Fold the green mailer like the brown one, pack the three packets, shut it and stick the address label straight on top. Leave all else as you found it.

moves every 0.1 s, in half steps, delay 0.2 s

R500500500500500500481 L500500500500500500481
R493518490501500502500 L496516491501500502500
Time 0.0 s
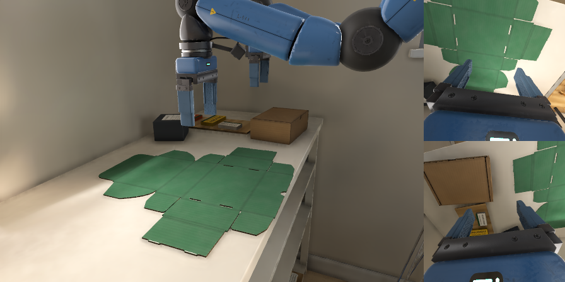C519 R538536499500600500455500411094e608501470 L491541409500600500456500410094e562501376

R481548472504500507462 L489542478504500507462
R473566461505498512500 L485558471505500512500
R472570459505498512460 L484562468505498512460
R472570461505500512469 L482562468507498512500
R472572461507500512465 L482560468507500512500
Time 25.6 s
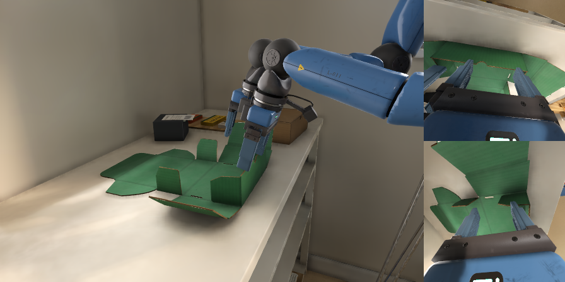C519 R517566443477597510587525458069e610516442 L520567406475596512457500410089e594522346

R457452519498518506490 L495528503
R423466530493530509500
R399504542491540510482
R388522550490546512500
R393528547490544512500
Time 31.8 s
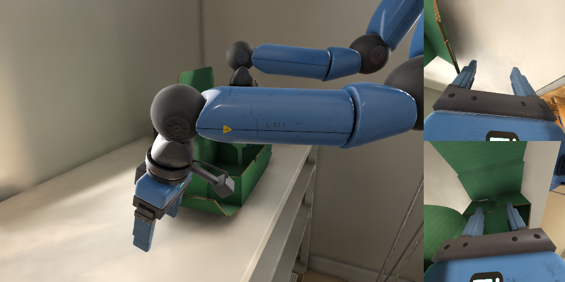C519 R516568444499600500591502459050e597511444 L475572365477592532461522411074e568518347

L534460584536502483500
L534476586538502484500
L532490584536500483497
L532502580532500484500
L529510575529500487488
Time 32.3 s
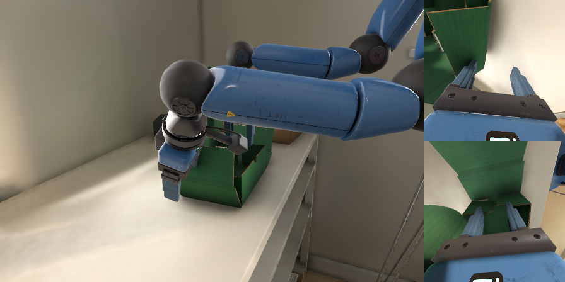C519 R517568444499600500591501459050e597511444 L485563388489579561466554423074e571519348

L528516570524500490500
L526518563515500492491
L517516542491500504500
L505514520466500517495
L497514510456500523500
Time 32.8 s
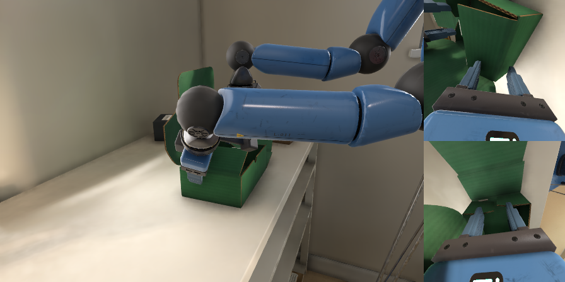C519 R516568444499600501591501459050e597511444 L492567402493573568469564429058e574520350

L495514509454498524492
L492520506455498527500
L492524506458498530492
L491532504462498533500
L488542507465498534495
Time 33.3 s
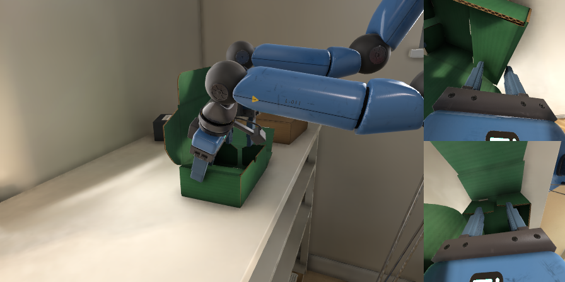C519 R516568444499600501591502459050e597511444 L491571403468590529460515410040e581521352

L483546501473500530500
L484546500483500524485
L487532494491500516500
L491524489496500505490
L488524484496498501490
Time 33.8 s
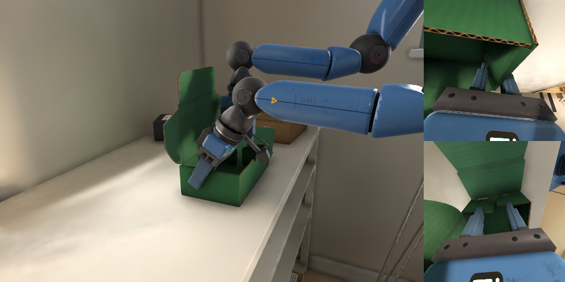C519 R517568444498600501591502459051e596510444 L488576403449584516458492410028e585521352

L487522480493496502490
L487522480491496502490
L486522482491496504490
L488524484489496503490
L488524484489496503490
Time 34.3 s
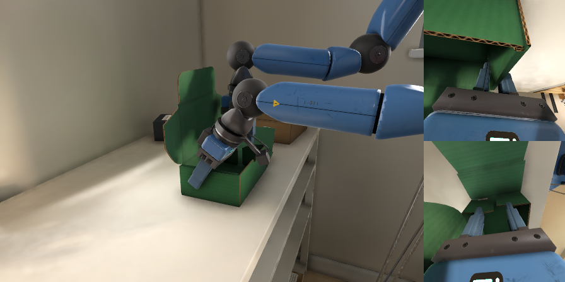C519 R517568444498600500591502459050e597511444 L488576402449584518458494410021e586521351

L489524487489496503490
L489524487
hold
hold
hold
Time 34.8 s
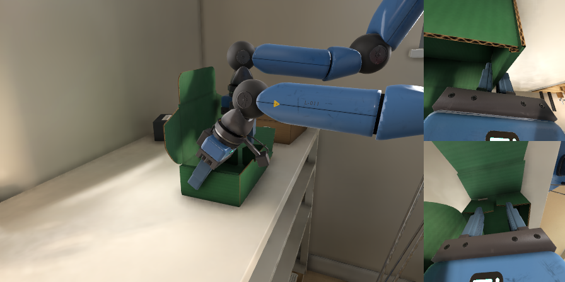C519 R517568444498600500591502459050e597511444 L487576401448584516459492409014e586521351

hold
L492516492
L492508492
L492502492
L492498492
L492496492
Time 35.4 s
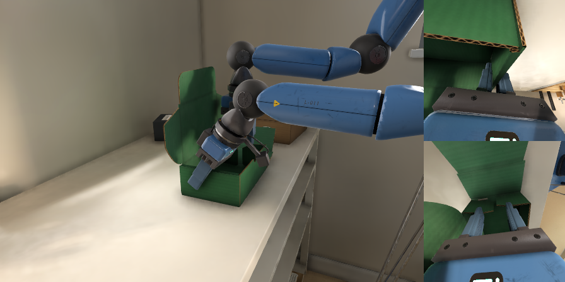C519 R517568444499600500591501459050e597511444 L487576401448584516459492409014e586521351

hold
hold
hold
L492514492496498501507
L492528492
